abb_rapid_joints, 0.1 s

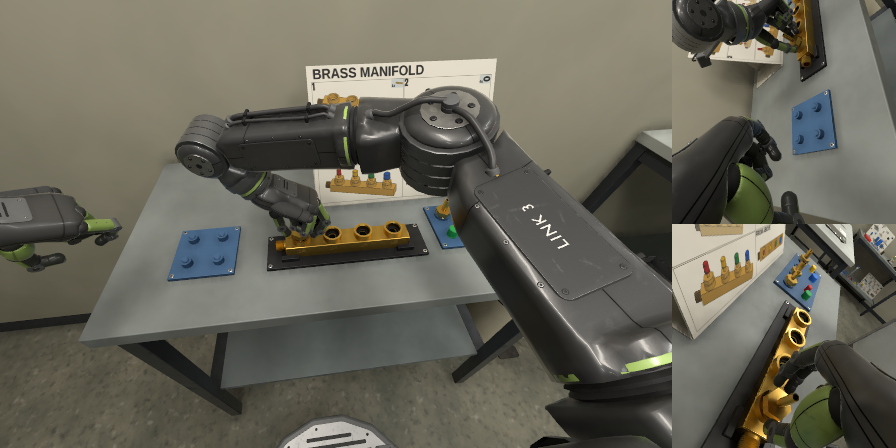R joints 100 -8 -103 69 95 -116 164, 458 17 948, 0 0 -100, -1 -100 0, 35, tips 15 21 124, 24 71 126, 7 71 125, -10 43 56, -22 41 51. L joints 48 95 -34 128 100 -57 -31, 389 327 1021, 32 19 -93, -50 86 0, 22, tips 17 -21 106, 17 -73 107, 6 -43 74, -10 -40 66, -21 -39 60. Torso joints 379. Base. Head -7 47. Camera 101 -7 1347, 67 -8 -74, -12 -99 0
T_ROB_R: MoveAbsJ [100.4,-8.1,-103.1,68.8,95.4,-115.9,163.6], vmax, fine, tool0;
T_ROB_R: g_MoveTo 34.8;
T_ROB_R: Set_thumb [14.9,21.4,124.1];
T_ROB_R: Set_index [24.4,71.3,125.6];
T_ROB_R: Set_middle [6.8,71.1,125.3];
T_ROB_R: Set_ring [-10.4,42.6,56.0];
T_ROB_R: Set_little [-22.0,41.3,51.1];
T_ROB_L: MoveAbsJ [48.0,95.4,-34.1,128.2,99.6,-56.8,-31.3], vmax, fine, tool0;
T_ROB_L: g_MoveTo 21.7;
T_ROB_L: Set_thumb [16.8,-21.2,106.2];
T_ROB_L: Set_index [16.6,-72.6,107.4];
T_ROB_L: Set_middle [6.4,-43.2,74.4];
T_ROB_L: Set_ring [-9.7,-40.1,66.0];
T_ROB_L: Set_little [-21.0,-39.4,59.8];
Set_torso [378.7];
Set_base [0.0,0.0,0.0];
Set_head [-7.0,47.3];

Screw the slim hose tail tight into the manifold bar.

T_ROB_R: MoveAbsJ [101.2,-7.2,-103.2,72.2,93.0,-114.6,159.1], vmax, fine, tool0;
T_ROB_R: g_MoveTo 42.6;
T_ROB_R: Set_thumb [15.0,18.5,124.1];
T_ROB_R: Set_index [23.4,75.8,125.5];
T_ROB_R: Set_middle [6.8,75.8,125.4];
T_ROB_R: Set_ring [-10.4,40.6,63.0];
T_ROB_R: Set_little [-21.0,38.3,55.1];
T_ROB_L: g_MoveTo 21.9;
T_ROB_L: Set_thumb [16.7,-21.2,106.2];
T_ROB_L: Set_index [16.8,-72.8,107.3];
T_ROB_L: Set_middle [6.5,-43.3,73.7];
T_ROB_L: Set_ring [-9.8,-40.0,65.9];
T_ROB_L: Set_little [-20.8,-39.5,59.9];
Set_base [0.0,-0.2,0.0];
Set_head [-7.1,47.3];
